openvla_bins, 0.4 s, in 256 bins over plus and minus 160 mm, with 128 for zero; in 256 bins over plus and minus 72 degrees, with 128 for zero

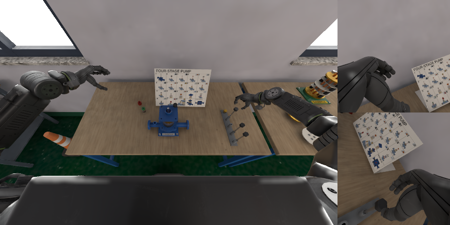R 454 -46 723, 0 54 84, -50 -73 47, 38, tips 13 14 105, 20 64 106, 5 65 105, -8 34 56, -18 33 50. L -280 -143 502, 50 19 85, 0 98 -22, 65, tips 12 0 104, 18 -78 105, 3 -78 105, -11 -79 102, -23 -80 90. Base. Head 0 57. Camera 1589, 0 -54 -84

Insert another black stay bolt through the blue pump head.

128 139 148 128 128 128 120 128 128 128 128 128 128 128 128 128 128 128 128 128 128 128 128 128 128 128 128 128 206 128 128 128 128 128 128 128 128 128 128 128 128 128 128 128 128 128 128 128 128
